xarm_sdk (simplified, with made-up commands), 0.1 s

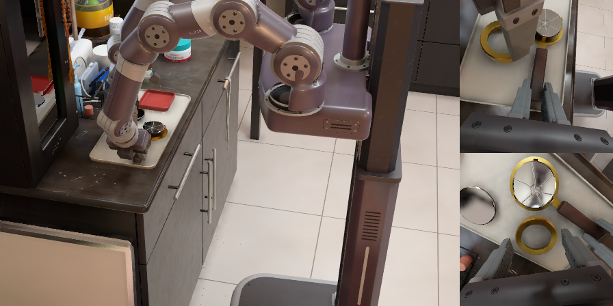R 518 -24 49, 2 2 -100, -65 76 0, 81. L 459 63 27, -5 -58 -81, -100 7 1, 21. Base. Camera -7 1621 1164, 12 -81 -58, -99 -16 2
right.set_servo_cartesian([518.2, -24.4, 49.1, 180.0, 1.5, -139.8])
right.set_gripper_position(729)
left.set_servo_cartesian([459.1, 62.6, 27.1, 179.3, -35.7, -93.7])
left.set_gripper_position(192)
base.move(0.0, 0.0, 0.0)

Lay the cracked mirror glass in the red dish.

right.set_servo_cartesian([500.2, -35.0, 56.6, 180.9, 6.5, -143.7])
right.set_gripper_position(695)
left.set_servo_cartesian([459.0, 62.6, 27.2, 179.4, -35.8, -93.8])
left.set_gripper_position(0)
base.move(0.0, -0.2, 0.0)
